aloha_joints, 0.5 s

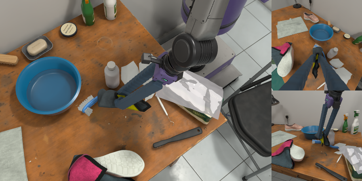R joints -33 37 112 131 -36 123, 695 223 146, 32 -32 -89, -74 -67 -3, 10. Torso joints 195. Camera 950 594 1153, -28 -33 -90, -81 59 3
[-0.583, 0.648, 1.951, 2.291, -0.622, 2.153, 0.05, 0.195]

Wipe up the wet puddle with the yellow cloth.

[-0.688, 0.782, 1.938, 2.283, -0.640, 2.391, 0.03, 0.195]
